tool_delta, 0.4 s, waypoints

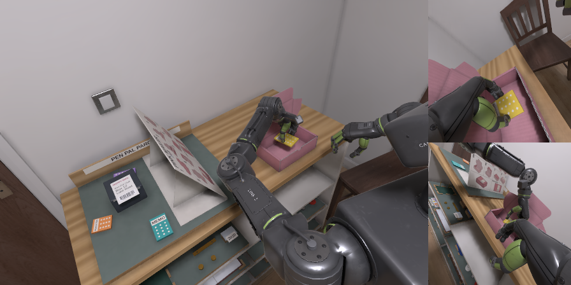R 379 656 643, -17 98 9, -88 -19 44, 40, tips 15 19 124, 24 74 125, 7 74 126, -10 40 66, -22 39 60. L 220 697 801, 0 100 0, -71 0 -70, 43, tips 16 -16 124, 23 -74 126, 7 -74 125, -10 -43 56, -22 -42 51. Base. Camera 785, -8 66 75, 99 12 0

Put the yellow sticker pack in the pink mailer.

R500500500500500500501t500500500m500500500r500500500l500500500 L502500566500500500485t501487498i499505499m500506499r500500500l500500500 B500500500
